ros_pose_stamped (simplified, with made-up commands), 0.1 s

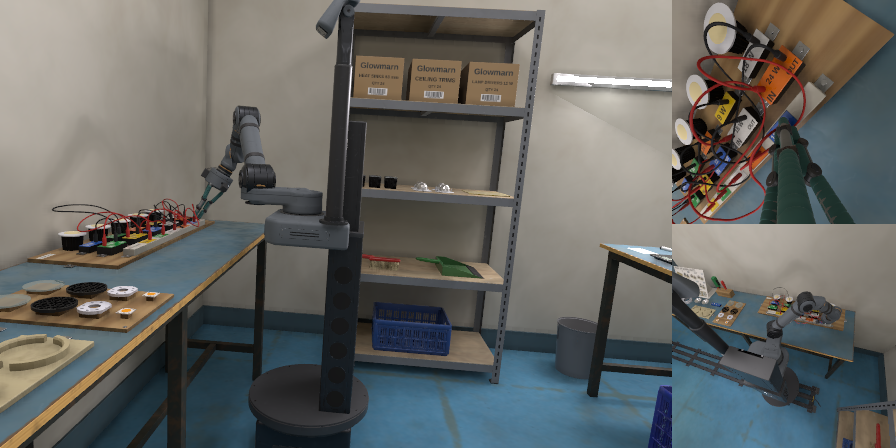R 531 -282 826, 47 15 -87, -11 -97 -23, 10. Base. Camera -146 1584 1124, 5 -99 -16, -100 -6 6
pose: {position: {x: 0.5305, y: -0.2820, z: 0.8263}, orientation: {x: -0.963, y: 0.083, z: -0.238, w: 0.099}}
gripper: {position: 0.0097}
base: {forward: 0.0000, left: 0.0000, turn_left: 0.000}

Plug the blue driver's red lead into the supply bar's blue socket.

pose: {position: {x: 0.5315, y: -0.2821, z: 0.8273}, orientation: {x: -0.962, y: 0.082, z: -0.242, w: 0.099}}
gripper: {position: 0.0359}
